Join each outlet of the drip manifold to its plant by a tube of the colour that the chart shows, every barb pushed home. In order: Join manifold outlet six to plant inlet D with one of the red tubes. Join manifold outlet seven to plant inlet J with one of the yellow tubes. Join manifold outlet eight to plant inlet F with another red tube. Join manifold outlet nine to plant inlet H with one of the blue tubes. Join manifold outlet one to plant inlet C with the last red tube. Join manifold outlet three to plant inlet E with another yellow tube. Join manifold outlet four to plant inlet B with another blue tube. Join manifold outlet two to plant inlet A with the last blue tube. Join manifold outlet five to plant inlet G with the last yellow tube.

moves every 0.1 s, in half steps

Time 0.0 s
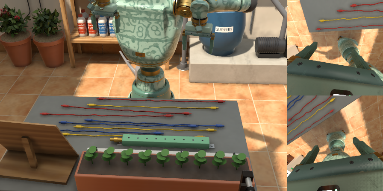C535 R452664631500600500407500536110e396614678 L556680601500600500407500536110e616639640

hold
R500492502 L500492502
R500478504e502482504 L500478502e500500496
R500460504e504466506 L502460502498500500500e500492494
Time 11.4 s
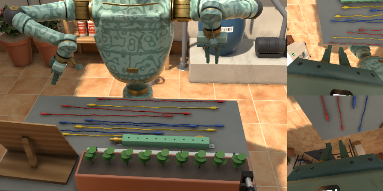C535 R392705583457590504492500400024e354637614 L565672560512599508406509533024e611632606

R500500496501500508500 L476518502513532487500
R500502496501500510500 L470522505513532487500e472476462
R498502496499500510500 L466524505513532487500e468472461
R498504496499498508500 L462526506511532485500e464476457
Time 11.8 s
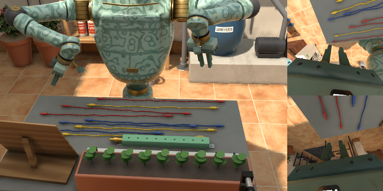C535 R392705582451587504491499400024e356636610 L559677561524596512417514555024e605628598

R497506494501498508500 L458532506511532485500e461490451
R497506494501498508500 L456534504511532487500e455496448
R497506492501500510500 L454538504513532487500
R497508492501500510500 L450540507513532487500
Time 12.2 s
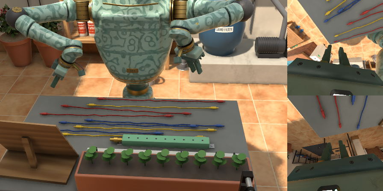C535 R392707580445584504492500400024e359636606 L550684562538592513434517573024e596626587

R497510492501500508500 L446544507513532487500
R497512492501498508500 L444548507513532487500
R495516492501498508500 L442550505513532487500
R495518492501498508500 L440552506511530487500
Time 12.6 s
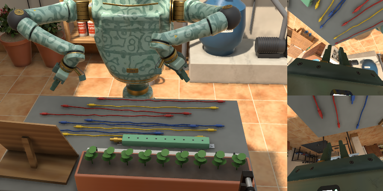C535 R391710579440580504493500400024e362637602 L538694563550586512454515588024e581629574

R493520491501500508500 L440556508511532487500e411524452
R493524491499500510500 L440562508513532487500
R491530493501500510500 L440566508513532487500
R489536491501498508500 L440572506511532487500
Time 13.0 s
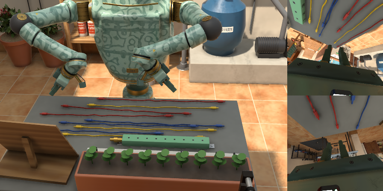C535 R389716576435576505493500400024e365640598 L525708564561579506477510597024e561636565

R487542491501498508500 L442576507511532487500
R485550493499498508500 L448584507511532489500e421580489
R483558494499500508500 L458588504511530489500e434588498
R482560496501500506500 L476584504509526491500e454584506
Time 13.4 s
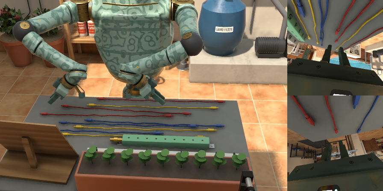C535 R386727575431572505493500400024e367647596 L515725565569572499499503600024e544651562

R480560498500498504500 L490574503507520493500e473572509
R482548500 L502558500504512496500e493558511
R486538503 L506542501e503540508
R494518501500500500500 L506520499
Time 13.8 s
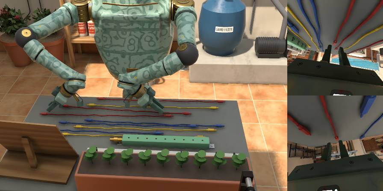C535 R382737574430571504494500400024e367655596 L515736565571570496506500600024e540664564

L504508500
hold
R500500502
L500498502
hold
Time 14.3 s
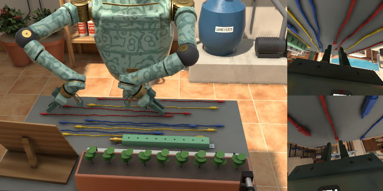C535 R382737574430571505494500400024e367656596 L515737565571570495506500600024e541664564

R494504499 L506502499
R482512496 L518510498500500502500
R475520494498500502500 L524518498
R476522496 L524524500
